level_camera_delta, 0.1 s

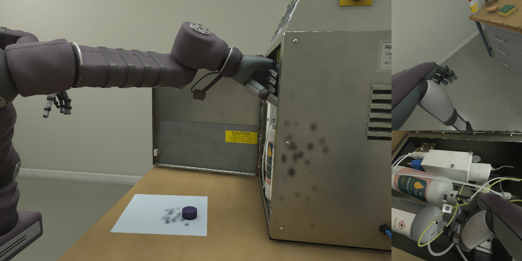R 203 54 581, 66 54 -52, 63 -2 77, 0, tips 15 34 138, 16 45 136, 7 38 65, -9 37 58, -23 35 52. L -538 129 1090, 0 100 0, -15 0 -99, 114, tips 15 24 137, 21 -109 141, 4 -109 141, -13 -110 136, -28 -111 118. Camera 309, 0 17 99, 100 -2 0

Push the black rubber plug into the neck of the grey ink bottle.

R502504501498499502501t500502500i500502502m500499504r500498503l500499502 L501500500
